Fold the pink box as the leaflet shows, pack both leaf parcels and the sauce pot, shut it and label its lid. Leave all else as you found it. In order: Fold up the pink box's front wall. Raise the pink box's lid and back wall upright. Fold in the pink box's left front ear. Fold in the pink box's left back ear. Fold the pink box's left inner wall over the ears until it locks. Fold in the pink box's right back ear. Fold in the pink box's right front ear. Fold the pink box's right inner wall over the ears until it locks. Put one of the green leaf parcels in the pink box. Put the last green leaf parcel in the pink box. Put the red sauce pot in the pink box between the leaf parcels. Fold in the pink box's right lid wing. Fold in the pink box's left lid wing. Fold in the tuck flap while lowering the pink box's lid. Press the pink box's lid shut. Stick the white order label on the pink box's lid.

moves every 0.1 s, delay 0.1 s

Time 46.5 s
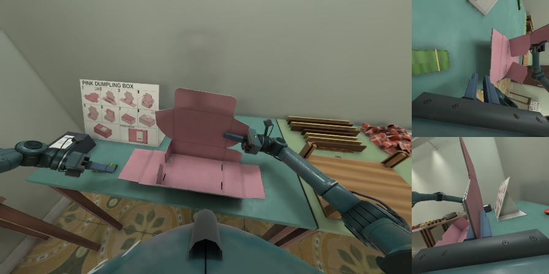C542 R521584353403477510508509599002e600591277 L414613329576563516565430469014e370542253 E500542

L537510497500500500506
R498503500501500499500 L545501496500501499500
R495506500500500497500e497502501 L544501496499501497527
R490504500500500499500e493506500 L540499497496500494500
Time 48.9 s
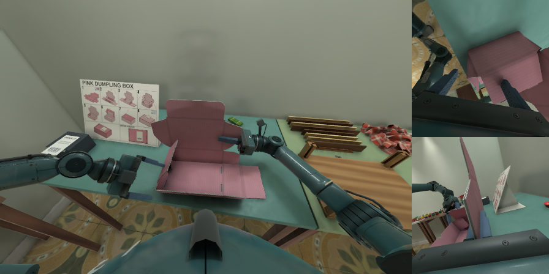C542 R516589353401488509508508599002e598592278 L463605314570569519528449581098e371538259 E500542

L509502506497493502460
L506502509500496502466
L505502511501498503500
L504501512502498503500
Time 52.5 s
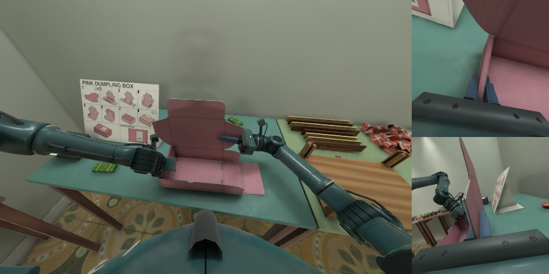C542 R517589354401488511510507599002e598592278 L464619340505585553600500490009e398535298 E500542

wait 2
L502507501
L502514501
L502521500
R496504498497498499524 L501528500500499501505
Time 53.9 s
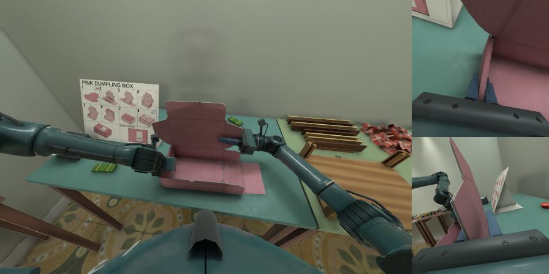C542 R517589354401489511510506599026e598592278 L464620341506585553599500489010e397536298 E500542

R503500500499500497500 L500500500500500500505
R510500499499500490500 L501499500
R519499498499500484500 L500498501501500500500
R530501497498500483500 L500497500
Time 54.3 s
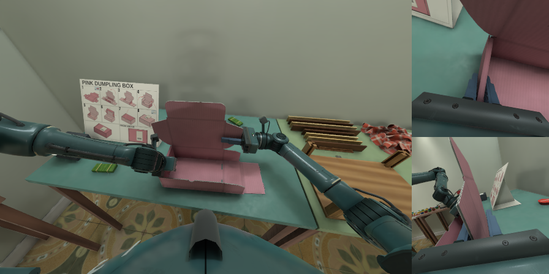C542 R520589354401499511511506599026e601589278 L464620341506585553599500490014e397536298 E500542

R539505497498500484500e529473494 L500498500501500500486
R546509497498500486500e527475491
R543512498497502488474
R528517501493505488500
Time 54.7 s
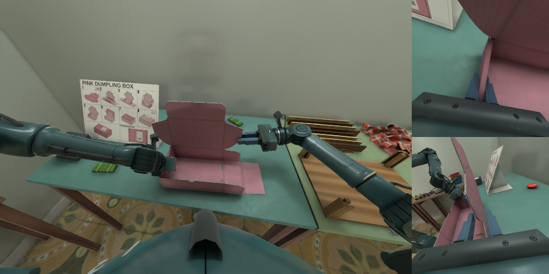C542 R538592352403522512513507599026e614579275 L464619341506584554599500490009e397536297 E500542

R513520504491507488500
R507521507490509488500
R505522507489509487500
R504523506489510487500
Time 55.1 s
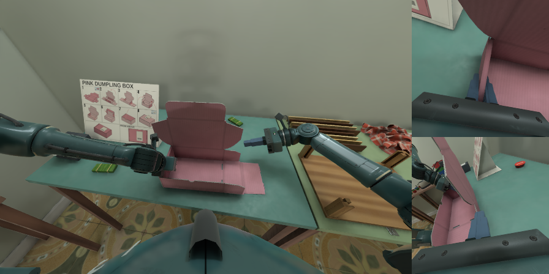C542 R544600354411541518527517595000e618574274 L464619341506584554599500490009e397536297 E500542

R504523506489510488500
R505522506489510488500
R504518505491508490500
R502509502495504495500
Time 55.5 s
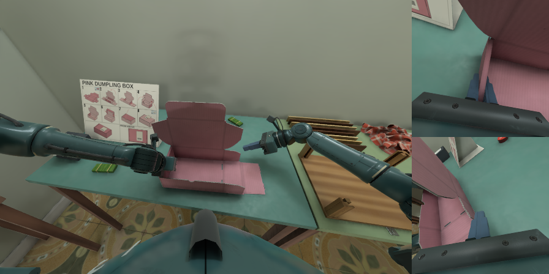C542 R546610357423560522544526586000e618570276 L464619341506584554599500490009e397536297 E500542

hold
hold
R494509501499500497500
R486518501499500495500
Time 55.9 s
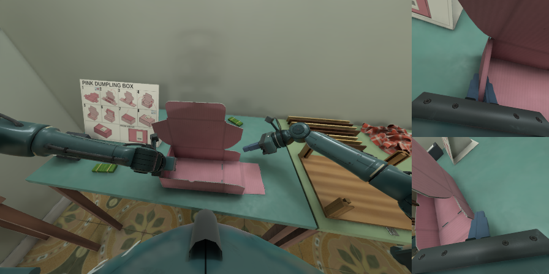C542 R546612357425563522547527584000e618570277 L464619341506584554599500490009e397536297 E500542

R477516500499500496500e490503511
R472511498499502497500e491501510
R477505491499509496500
R487502482498515496500
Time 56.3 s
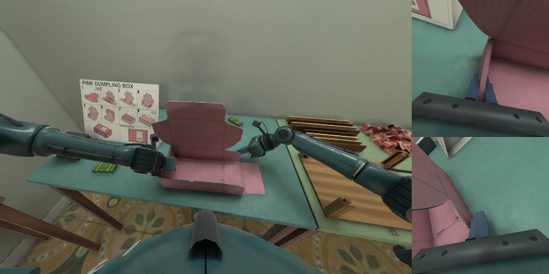C542 R536618357430568522551526582000e614571281 L464619341506584554599500490009e397536297 E500542

R492500478497517496500
R492500478497517496500
R491499481496517496500
R490500483495517496500
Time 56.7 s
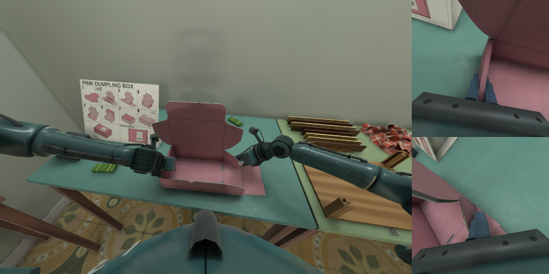C542 R532619347442573536572524566000e618568278 L464619341506584554599500489009e397536297 E500542

R488501487494517496500
R487501490493517496500
R486501492493517496500e483508515
R485501494493517496500
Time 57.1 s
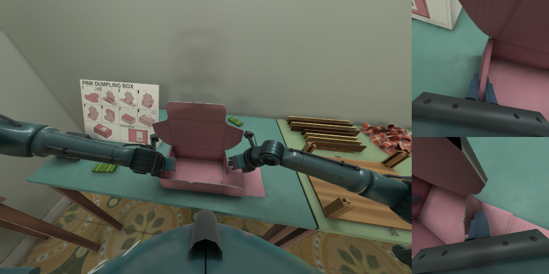C542 R527619342458580542587524543000e615571280 L464619340507584554599500488009e397536297 E500542

R483501497493517496500
R481501500493516497500
R480501504493516497500
R480501508493517496500
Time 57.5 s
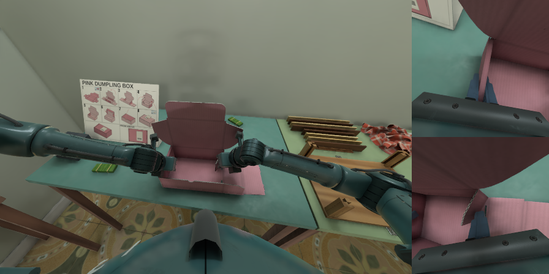C542 R519619341473586543596522517000e605575288 L464619341506584554599500490009e397536297 E500542

R481501518494516497500
R483501525495513498500
R490500518497508498500
R497497504
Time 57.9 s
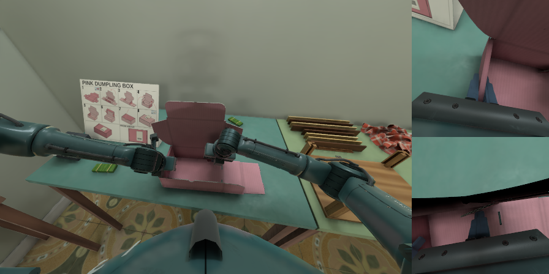C542 R511619349486591539598518494000e589577297 L464619341506584554600500490009e397536297 E500542

R501481490499500500500
R502465479498500500500e506486505
R503459473497500499500
R506463470495499500500
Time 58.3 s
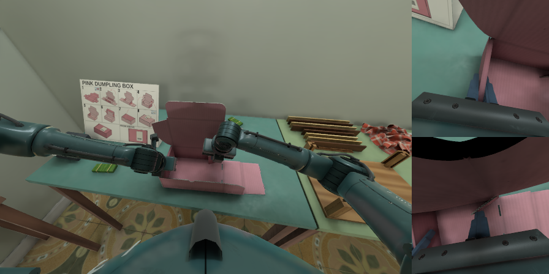C542 R512609344487592537598517492000e588575299 L464619341506584554599500490009e397536297 E500542

R516477464493498502500
R526491460492497504500
R530498457491497505500
R529500455490497505500
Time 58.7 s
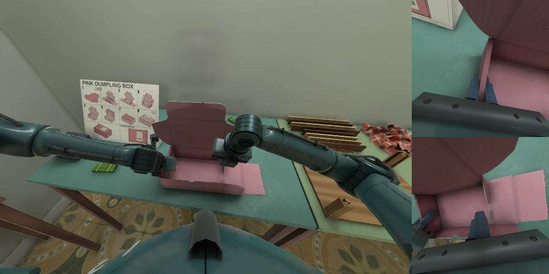C542 R519600328482594528598521494000e596572296 L464619341506584554599500489009e397536297 E500542

R525502453488498505500
R520506455488499504500
R512519469489499502500e518502480
R506532484491500501500
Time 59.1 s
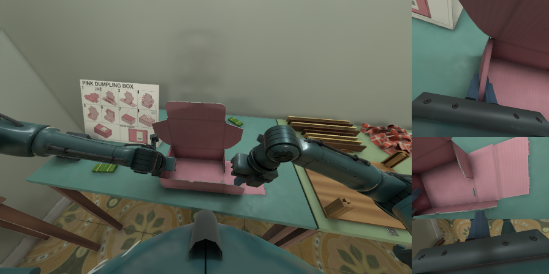C542 R529602309475596512596526492000e611573284 L464619341506584554599500490009e397536297 E500542

R502536498493500501500
R500533508494500501500
R498521522
R495509534
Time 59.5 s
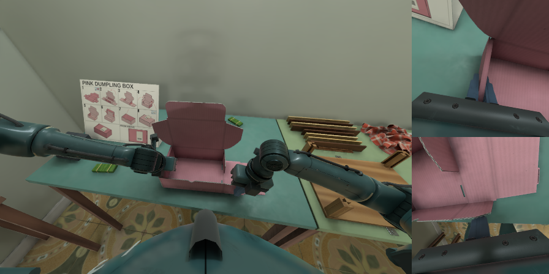C542 R530617309474596502596526490000e613576279 L464619341506584554599500490009e397536297 E500542

R487503537
R478502531
R470501521
R464500510
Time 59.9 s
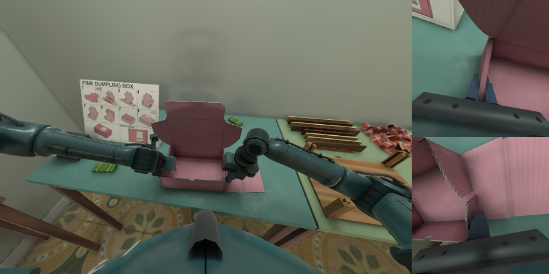C542 R523618324474596502596526490000e604578286 L464619341505584554600500491009e397536298 E500542

R464499494
R470499482
R482500485
R495497495501500500500
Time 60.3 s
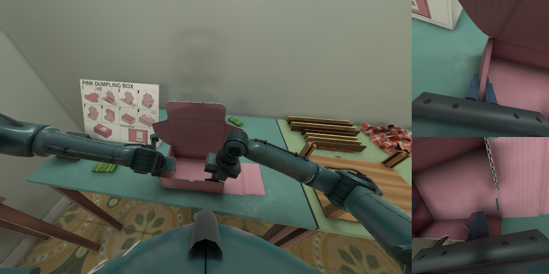C542 R509618320474596502596526490000e592581293 L464619341506584554599500489009e397536297 E500542

R503484509505499502500
R506469519509499504500
R508462524511500504500e512483505
R507464522511500504500e512482505
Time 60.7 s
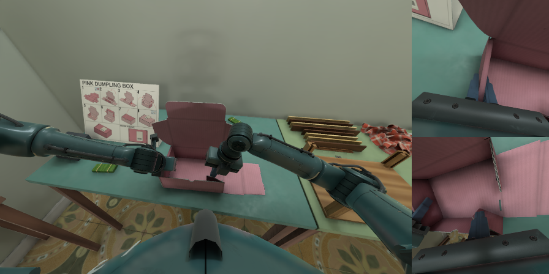C542 R510609325471595511595530493000e593579294 L464619341506584554599500489009e397536297 E500542

R504478514507500503500e508489502
Re502497500
hold
hold
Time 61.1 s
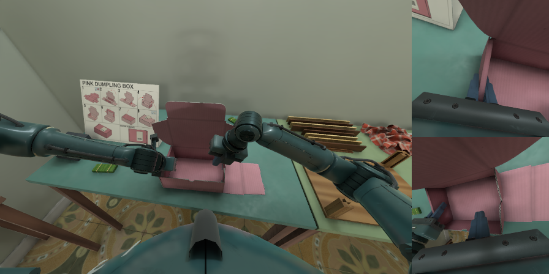C542 R512601330467593519594534496000e596574295 L464619341506584554599500490009e397536297 E500542

R501500500
hold
R500500500
hold
R507500500502500500500
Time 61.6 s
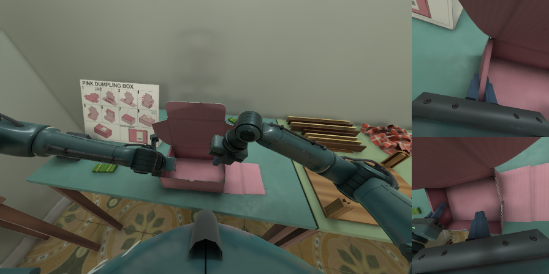C542 R512601330467593519594534496000e596574295 L464619341506584554599500490009e397536297 E500542

R520499501505499502500
R534498502507499504500
R545498502509499505500
R551498501510498506514 L500501500499500499500
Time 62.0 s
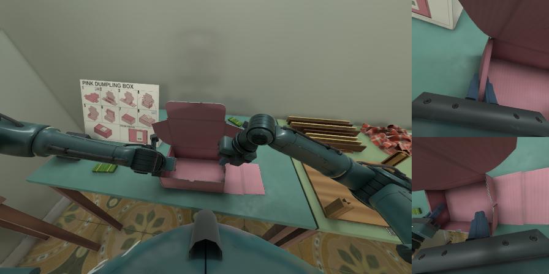C542 R520601330465590525593537499000e605574288 L464619341506584554599500490009e397536297 E500542

R553500500509497508500 L499501500499500498500
R551503499506497510500 L499501500499500496500
R550505498503496512500 L498500500499500494500
R550506497501495513500 L498500500499500493500
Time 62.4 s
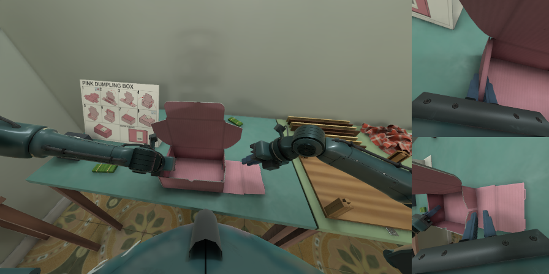C542 R542601330453581534588547507014e626566265 L463619341509584554599497489009e395537296 E500542

R551505497501495513500 L499501500499500492500
R546508498502496513500 L499501500499500493500
R537515498502496511500 L498501500499500494500
R523525499501497508500 L499501501499500496500e496499496
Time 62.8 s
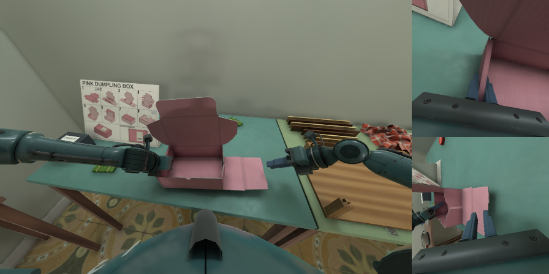C542 R564604329436570532576563514014e636552247 L463619341518583553598486489009e391538292 E500542

R508536499501498505500 Le500498500
R490532501500499503500
R471515502
R459503504500499501504e492518516 L500501500499500501500
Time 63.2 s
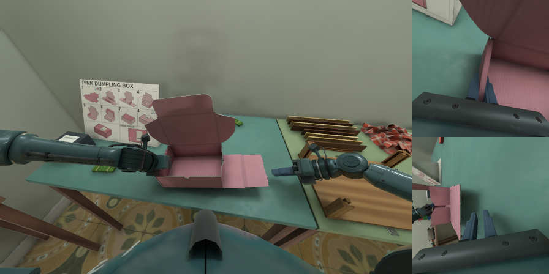C542 R568616329429563531569570517014e635556246 L463619341520583552598483489009e389537291 E500542

R455500505501499502500 L500501500500500503500
R458498506502499504500 L501501499500500506500
R458495504502497506500 L508501498500501508500
R460489507504497506540 L509501499500501507500
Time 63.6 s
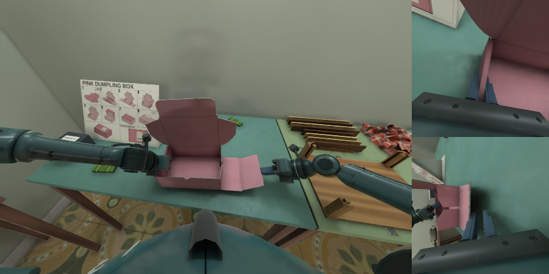C542 R551617331426560531567572519014e631565253 L461619341513584553599491490009e392537293 E500542

R465479509507498504538 L503501500500500506500
R466476509507499502540 L503501499500500503500
R467478509506500499540
R467485508504502495533
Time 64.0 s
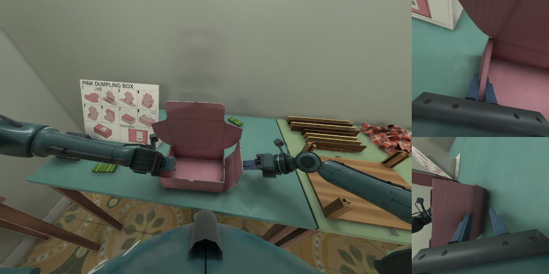C542 R535609335422553533561574527045e626571260 L464619341506584554599499490009e397536297 E500542

R468494506503504492500
R474500504502506489509
R482505503502508486500
R490508502501509484494
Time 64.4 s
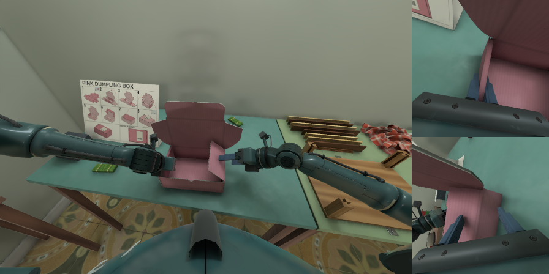C542 R522606337430559540571565528072e620575269 L463619341506584554599500490009e396536297 E500542

R496509502500510483500
R500509502500510483500
R501511502500510483500
R501513502500510483497e477506520
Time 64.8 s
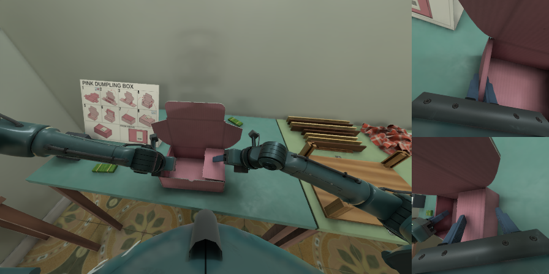C542 R519608338452573549587546517066e611580277 L463619341506584554600500490009e397536297 E500542

R500514502499510483500
R501515502499510484495
R502515501499509484500
R503515500498509484487
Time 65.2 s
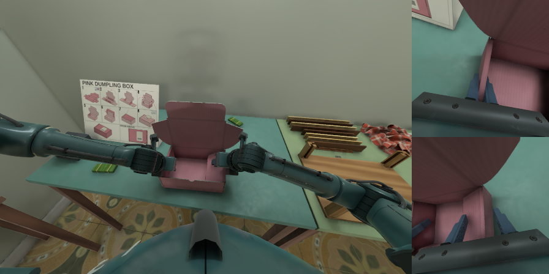C542 R519613339479581554597523503058e601583286 L464619341506584554599499490009e397536297 E500542

R504515500497510484500
R506512500498508487460
R508506499499504493460
R507501499500501498464
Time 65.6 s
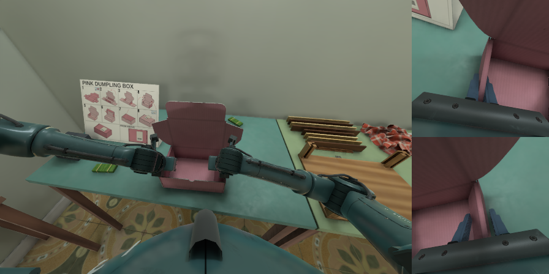C542 R521619339504585553599502490036e590585291 L464619341506584554599499490009e397536297 E500542

R507500500
R505500500
R502499500
R502498500
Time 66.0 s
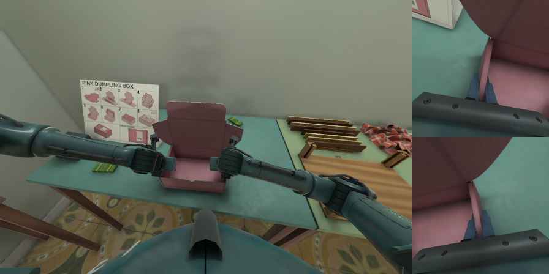C542 R523619338506585553599500489009e591585291 L464619341506584554599499490009e397536297 E500542

hold
hold
hold
R500507501500500500509
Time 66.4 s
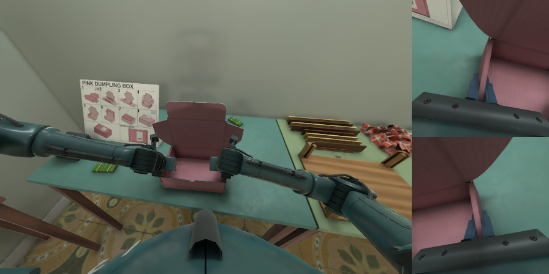C542 R523618338506585553599500488008e591585291 L464619340507584554599499489009e397536297 E500542

R499514501
R500520499499500500507
R500525499499500499510
R502526499498500497504e499504498
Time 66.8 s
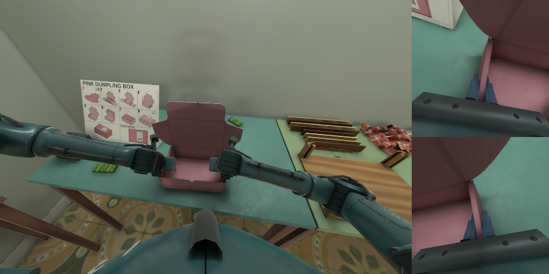C542 R522621339506585553599500489011e591586291 L464619341506584554599499490009e397537298 E500542

R505518501499501495500
hold
R504517502502501497500
hold
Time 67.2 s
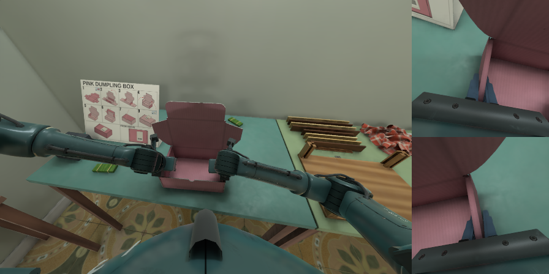C542 R523622338509586550599496489014e590585292 L464619341506584554600499490009e397537298 E500542

hold
hold
R503514502503500499510
R501503502503500501500
R499491503503501503500
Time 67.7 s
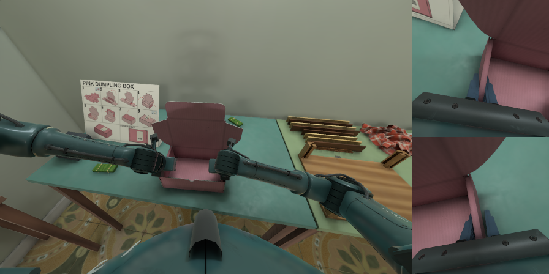C542 R523622338508586550599496489024e590585291 L464619341506584554600500490009e397536298 E500542

R499489503504501503500
hold
hold
hold
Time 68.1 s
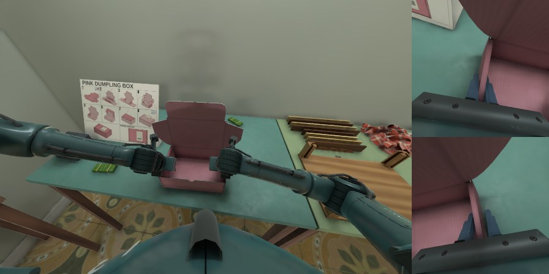C542 R522619338506585552599500488024e590585291 L464619341506584554599500489009e397536297 E500542

R497489496497500501500
R495476491492500501500
R495464486488500501500e493486515
R499459483485500501534e496473521
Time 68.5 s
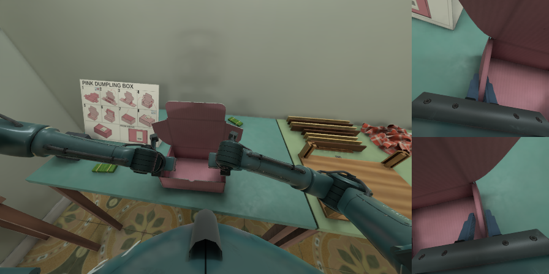C542 R521612336505589545599500488024e589584293 L464619341506584554599500489009e397536297 E500542

R511464486486498501500e513465516
R526474490488496501500e529462506 L498501500
R539484495491494501500e543461494 L488501500499498500500
R547490498493493500500e548467483 L475501501499495500500
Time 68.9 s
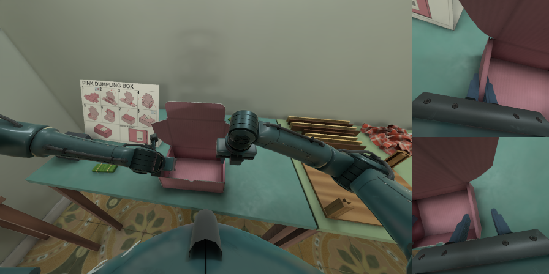C542 R528598330502596528600500493052e594570298 L463619341506584554599499490009e397536297 E500542

R550493500494493500500e543478475 L469501501499493500500e479506481
R549494502494493500500e538485472 L469501501499493501500
R550495506494493500500 L469501501499494501500
R549495509495492499500 L468501501499494500500
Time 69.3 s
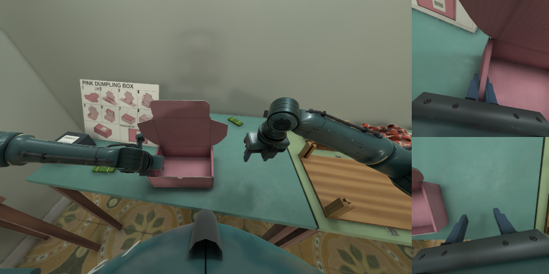C542 R550595330499598519600500504058e614559289 L450619341501584554600500499009e389537290 E500542

R549497511495492499500 L468501501500494500500
R548498514495493499500 L469502501500494500500
R548499516495493498500 L470501501499494500500e486505480
R548499517496492498500 L471501501499494500517
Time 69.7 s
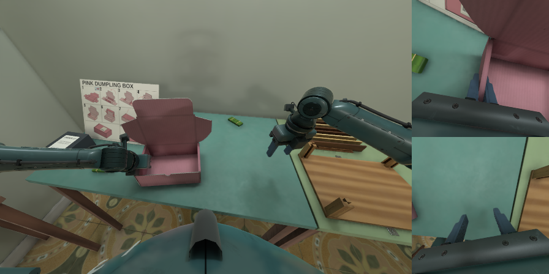C542 R571593335498599512599500515058e623554278 L436619342497584554600499508009e381538281 E500542

R548499517496492499500 L482502500499496500500
R549499518496493499500 L494502500
R548499518496493498500 L500500501
R546498517496493498500
